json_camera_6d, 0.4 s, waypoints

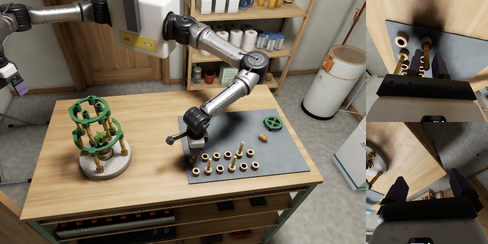R -651 -131 926, -2 68 73, -92 -31 26, 94. L 45 111 984, -2 68 73, -13 -73 67, 27. Base. Camera 882, 2 -68 -73
{"right": {"position": [-0.651, -0.131, 0.926], "rotation": [-0.401, 0.663, -0.632, -0.916, -0.306, 0.259], "gripper": 0.094}, "left": {"position": [0.045, 0.111, 0.984], "rotation": [-0.991, 0.085, -0.101, -0.131, -0.727, 0.674], "gripper": 0.027}, "base": [0.000, 0.000, 0.000]}

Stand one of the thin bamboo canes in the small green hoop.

{"right": {"position": [-0.651, -0.131, 0.926], "rotation": [-0.401, 0.663, -0.632, -0.916, -0.306, 0.259], "gripper": 0.094}, "left": {"position": [0.045, 0.111, 0.984], "rotation": [-0.991, 0.079, -0.107, -0.131, -0.728, 0.673], "gripper": 0.000}, "base": [0.000, 0.000, 0.000]}
